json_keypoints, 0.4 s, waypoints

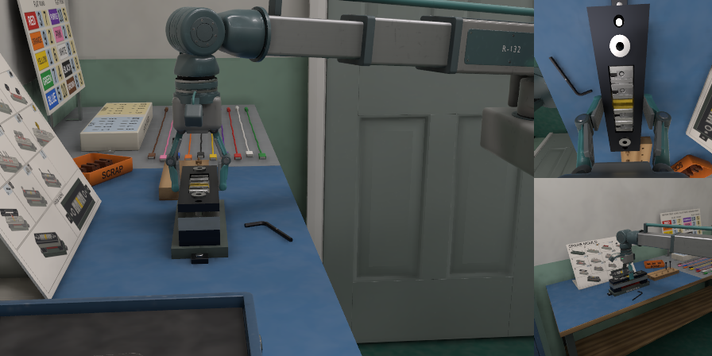R 759 301 930, 0 0 -100, 100 0 0, 58. Base. Camera 743 1370 1217, -8 -96 -25, -100 8 0
{"arm": {"points": [759.2, 300.7, 1050.2, 720.3, 300.7, 930.2, 797.9, 300.7, 930.2]}, "base": [0.0, 0.0, 0.000]}

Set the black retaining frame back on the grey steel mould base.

{"arm": {"points": [759.2, 300.6, 1044.5, 725.3, 300.6, 924.6, 793.1, 300.7, 924.5]}}
